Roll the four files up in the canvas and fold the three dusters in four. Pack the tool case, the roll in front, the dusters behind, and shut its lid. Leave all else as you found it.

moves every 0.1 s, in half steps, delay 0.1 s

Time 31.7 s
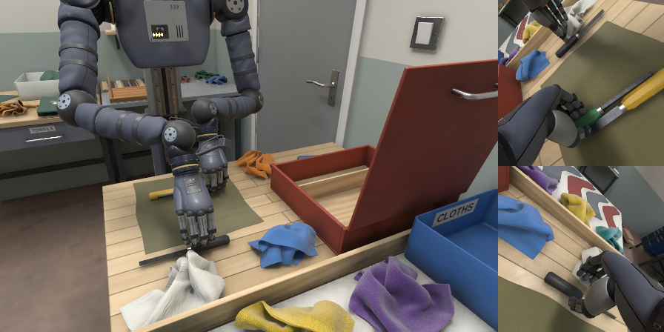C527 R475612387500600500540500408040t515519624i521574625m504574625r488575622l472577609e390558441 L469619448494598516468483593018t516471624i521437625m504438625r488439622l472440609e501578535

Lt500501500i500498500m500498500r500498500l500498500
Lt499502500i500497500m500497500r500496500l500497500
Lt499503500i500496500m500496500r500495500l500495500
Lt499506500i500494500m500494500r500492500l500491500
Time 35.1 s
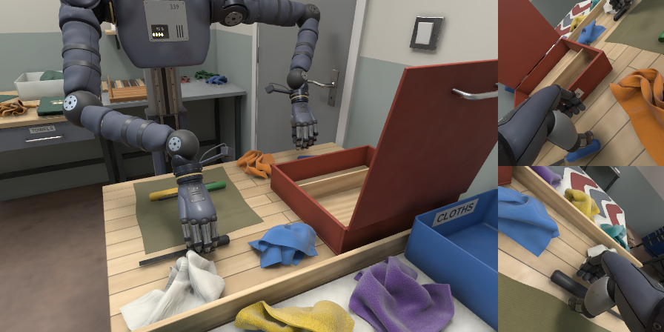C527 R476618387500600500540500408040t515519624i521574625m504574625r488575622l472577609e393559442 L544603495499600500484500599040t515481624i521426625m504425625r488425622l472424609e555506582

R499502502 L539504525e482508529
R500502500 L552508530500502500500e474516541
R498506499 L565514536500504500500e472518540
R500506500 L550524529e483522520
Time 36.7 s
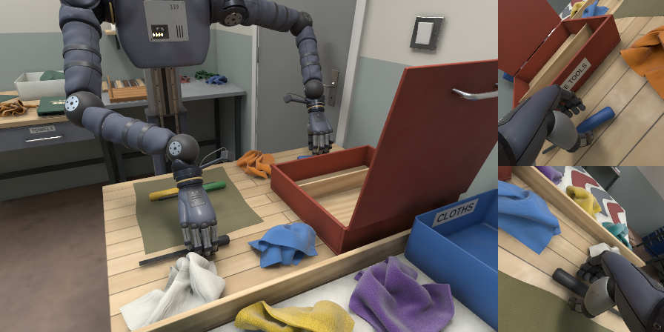C527 R476620387500600500540500408040t515519624i521574625m504574625r488575622l472577609e393559443 L558615504500600500487500599040t515481624i521426625m504425625r488425622l472424609e550515588

L499524497
L499522497
L498516499
hold
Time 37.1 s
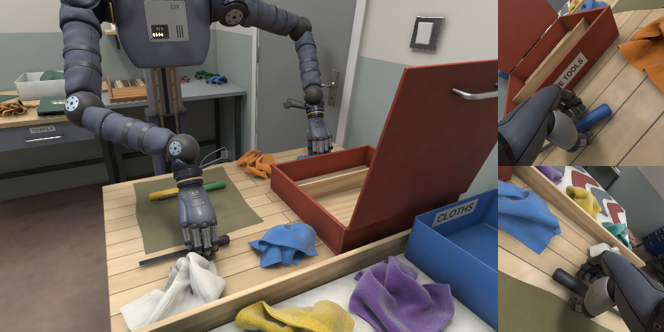C527 R476620387500600500540500408040t515519624i521574625m504574625r488575622l472577609e393559443 L558620503500600500486500599040t515481624i521426625m504425625r488425622l472424609e549520587

hold
hold
Rt500507500i500494500m500494500r500492500l500493500 Lt500493500i500506500m500506500r500507500l500507500
Rt500513500i500489500m500488500r500487500l500488500 Lt500488500i500512500m500512500r500512500l500513500
Ri500489500r500487499l500488500 Lt500488500i500512500m500512500r500512500
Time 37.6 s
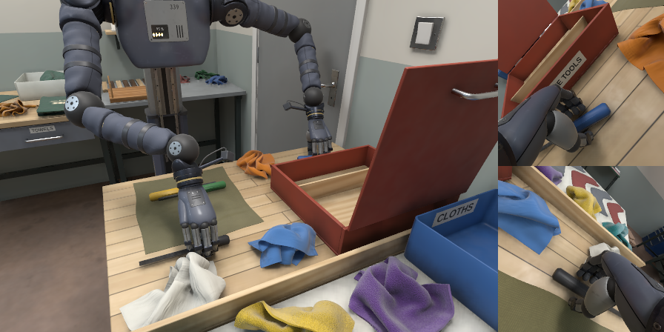C527 R476620387500600500540500408029t515525624i521569625m504569625r488569622l472571609e393559443 L558620503500600500486500599030t515476624i521431625m504431625r488431622l472430609e549520587

Rt500502500i500499500m499500500r500495499l500495500 Lt500498500i500501500m500501500r500505500l501504500
Rt501512497i499495499m500498499r500497500l500497500 Lt501488497i499506498m500502499r500504500l501503500
Rt502525490i499489496m500495497r500496499 Lt503475490i499512495m500505497
Rt504535484i499482493m500490496 Lt504466484i499519493m500509496
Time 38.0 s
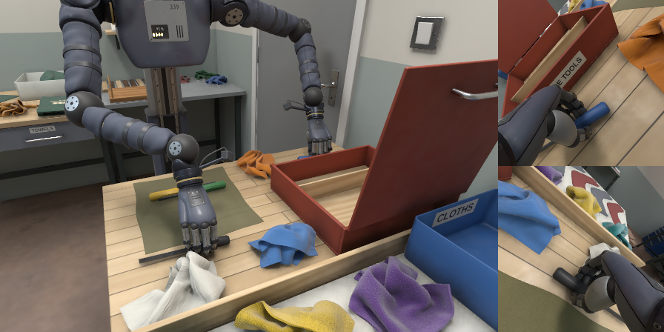C527 R476620387500600500540500408020t516531624i521566625m504565625r487563622l472564609e393559443 L558620503500600500486500599020t515470624i521435625m504435625r488437622l473436609e549520587

Rt503531485r501494498 Lt503469486r500507497
Rt502531486i499479493m500490497l501498500 Lt502470487i499521493m500509497r500508497l500501500
hold
Li499521492r501506498
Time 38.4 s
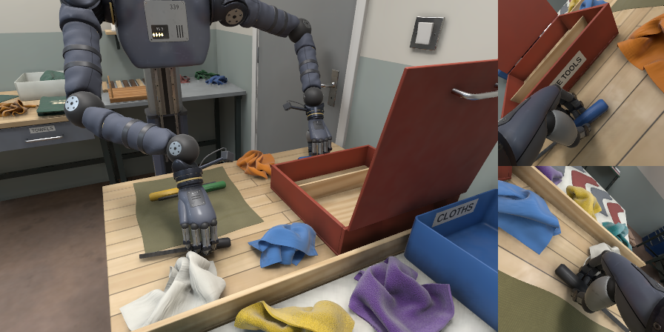C527 R476621387500600500540500408017t517533623i520566625m503564625r488561622l473562609e393559443 L558620503500600500486500599017t517468623i520435625m504437624r487439622l473438609e549520587

Rt501530486
hold
R500496500 L500494500
R498486499 L498480499
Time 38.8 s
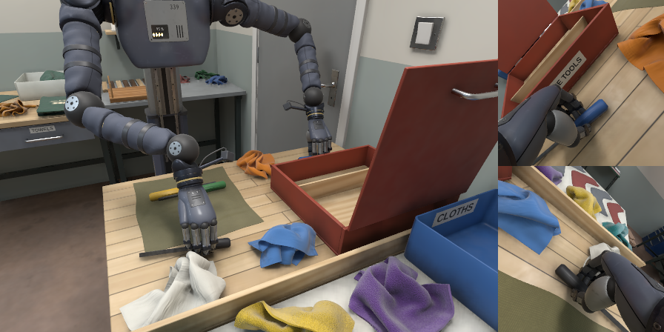C527 R476620387500600500540500408017t517533623i520566625m503564625r488561622l473562609e393559443 L558620503500600500486500599017t517468623i520436625m504437624r488439621l473438609e549519587

R496472498 L496464498
R494458499t500530486 L493448496500498500500t500469486
R490452497 L484440492500496500500
R477452492500498500500t499529487e469486481 L466442482502494501500
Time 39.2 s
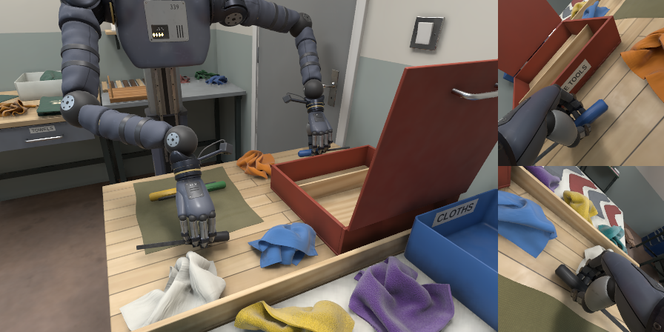C527 R474611387500600500540500408017t517533623i520566625m503564625r488561622l473562609e390558441 L555609502500600500484500599017t516468623i520436625m504437624r488439621l473438609e548514590

R462458487500496500500 L448452470503492499500
R447472481500496500500 L428470457503492499500
R440482480500496500500 L415486451502492501500
R436486480500494500500t499528487i501480493r500496499 L413492447502492501500
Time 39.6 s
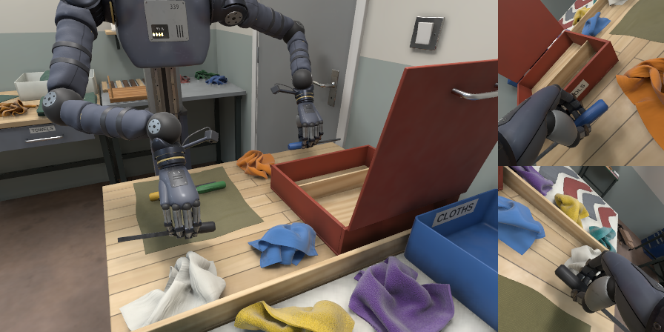C527 R463605383500600499543500410017t517533623i520566625m503564625r488561622l473562609e380556438 L540603493500600502478498598017t516468623i520436625m504437624r488439621l473438609e542527592

R438486481500494500500 L413492447502492501500
R436488480500494500500 L412490449502492501500
R436488480502494501500t499528488i499482494r500495498 L412492449502492501500t499469486
R436486480502494501500 L412492449502492501500
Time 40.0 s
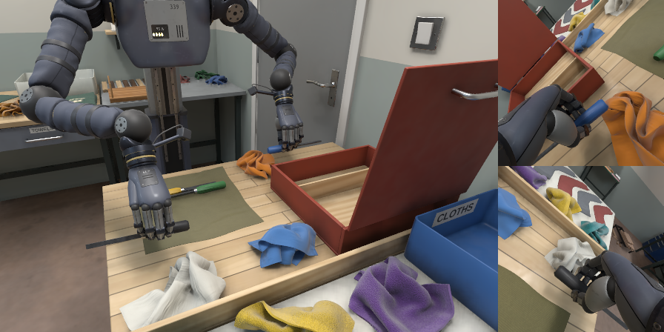C527 R449603379500600500547500412017t516532624i521565625m503563625r487562622l473562609e367554437 L521601481499600503472497596017t516468623i520436625m504437624r488439621l473438609e534548584

R439484479500494500500e445478493 L413492447502492501500
R438486481500494500500e446476496 L413492447502492501500
R443488484e451478499 L413494447502492501500
R454492489500496500500e462484503 L413496447504494502500
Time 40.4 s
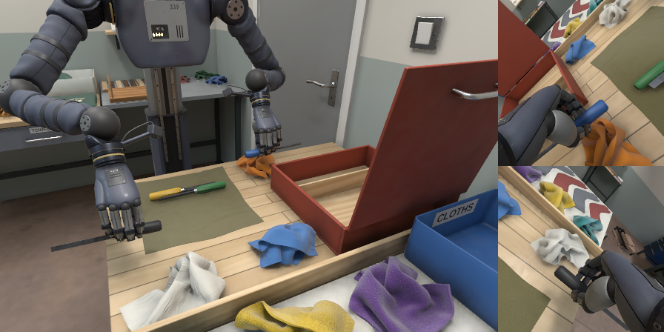C527 R438600375500600500550500413017t516532624i521565625m503563625r487561622l473562609e356549436 L505600471499600504467496594017t516468623i520436625m504437625r488439621l473438609e521566568

R469496495500494500500m501492497 L413502447504498502500
R483498498500494500500 L415504446504502502500t499470487r500505498
R489498499500496500500 L416508445504502502500
R490498502500496500500 L417508443504502502500
